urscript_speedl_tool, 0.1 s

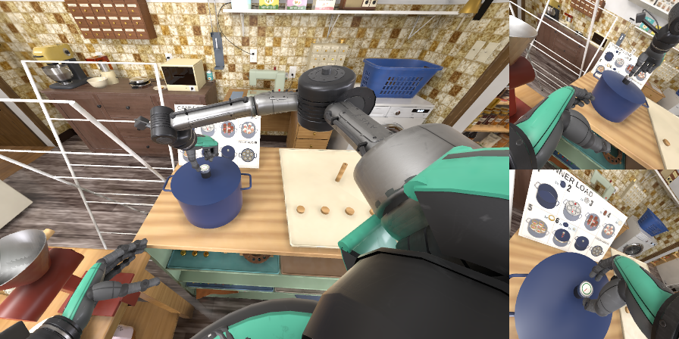R -169 375 434, -2 100 1, 39 -1 92, 42, tips 15 18 124, 24 75 126, 7 76 125, -10 40 65, -22 40 58. L -249 429 142, 69 47 56, 63 0 -78, 90, tips 15 6 124, 21 -99 126, 4 -100 125, -12 -100 122, -28 -100 105. Base. Head -32 42. Camera 598, 0 68 73, 100 -1 0

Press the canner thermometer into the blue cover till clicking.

speedl(in_tool([-0.108, -0.017, -0.161, 0.00, 0.00, 0.00]), a=5) # right
rq_move(141) # right
set_thumb([0.000, 0.000, 0.000]) # right
set_index([0.000, 0.000, 0.000]) # right
set_middle([0.000, 0.000, 0.000]) # right
set_ring([0.001, -0.003, 0.012]) # right
set_little([-0.001, 0.002, 0.012]) # right
speedl(in_tool([0.000, 0.000, 0.000, 0.00, 0.00, 0.00]), a=5) # left
rq_move(14) # left
set_thumb([0.000, 0.000, 0.000]) # left
set_index([0.000, 0.000, 0.000]) # left
set_middle([0.000, 0.000, 0.000]) # left
set_ring([0.000, 0.000, 0.000]) # left
set_little([0.000, 0.000, 0.000]) # left
set_base([0.000, 0.000, 0.00])
set_head([0.00, 0.00])
